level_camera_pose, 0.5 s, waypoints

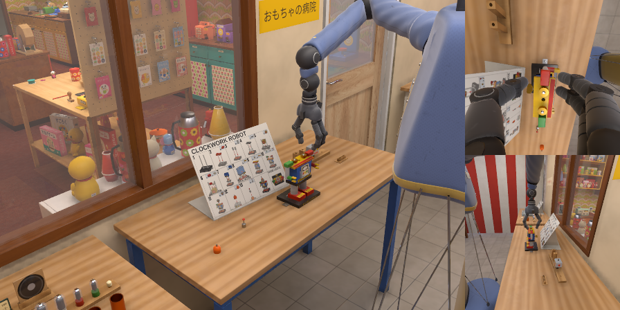R 280 767 1740, 1 100 6, 70 3 -72, 55, tips 0 -39 177, 15 38 178, -15 38 178. Base. Camera 1000, -2 42 91, 100 5 0
R570692685501600506570503428055t500500500i500500500m500500500 B500500500

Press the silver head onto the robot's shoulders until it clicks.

R581699734501600503570501429059t500498500i500502500m500502500 B500500501
